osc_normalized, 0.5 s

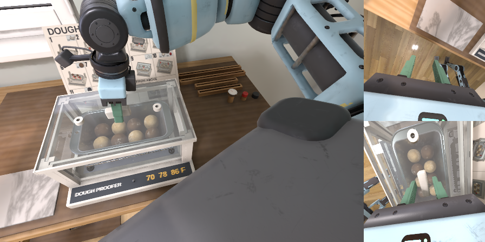R 489 -76 186, 7 17 -98, 92 -38 0, 41. L 432 409 213, 9 -2 -100, -17 -99 0, 45. Base. Head -36 52. Camera 165 -44 506, 50 -36 -79, -58 -81 0

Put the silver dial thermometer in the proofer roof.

[-0.001, -0.002, 0.078, 0.000, 0.000, 0.000, 0.06, 0.000, 0.000, 0.000, 0.000, 0.000, 0.000, 0.19, 0.000, 0.000, 0.000, 0.000, 0.000]
